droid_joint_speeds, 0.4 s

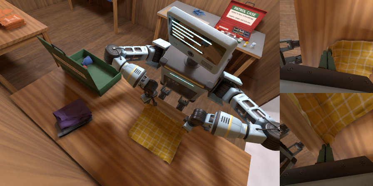R joints 131 36 -108 134 100 -74 24, 311 -124 117, -14 0 -99, 93 -35 -13, 2. L joints 141 46 -120 138 -79 71 164, 314 189 116, -14 1 -99, 98 -16 -14, 2. Torso joints 406. Base. Camera 822 49 941, -53 -26 -81, -57 81 11

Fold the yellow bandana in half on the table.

[0.12, 0.00, 0.03, -0.08, -0.02, -0.05, -0.34, 1.00, 0.13, 0.00, 0.01, -0.09, 0.01, 0.00, 0.06, 1.00, 0.000, 0.000, 0.000, 0.000]
